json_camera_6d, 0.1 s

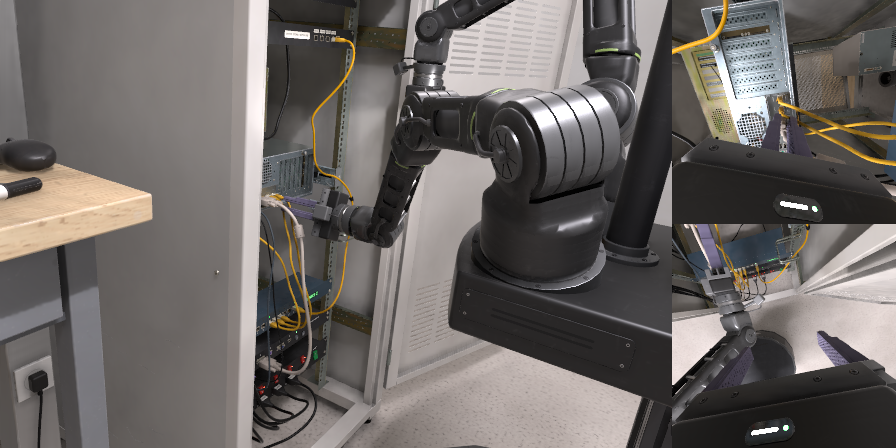R 185 -165 1212, -8 94 32, 54 -23 81, 110. L -113 -46 1288, -84 -22 50, -25 97 0, 13. Camera 1111, 8 -94 -33
{"right": {"position": [0.185, -0.165, 1.212], "rotation": [-0.838, -0.241, 0.490, 0.540, -0.231, 0.810], "gripper": 0.110}, "left": {"position": [-0.113, -0.046, 1.288], "rotation": [0.485, 0.128, 0.865, -0.251, 0.968, -0.003], "gripper": 0.013}}

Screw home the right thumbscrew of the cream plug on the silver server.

{"right": {"position": [0.185, -0.165, 1.212], "rotation": [-0.838, -0.242, 0.490, 0.540, -0.232, 0.809], "gripper": 0.110}, "left": {"position": [-0.113, -0.049, 1.287], "rotation": [0.541, -0.288, 0.790, -0.027, 0.933, 0.359], "gripper": 0.013}}
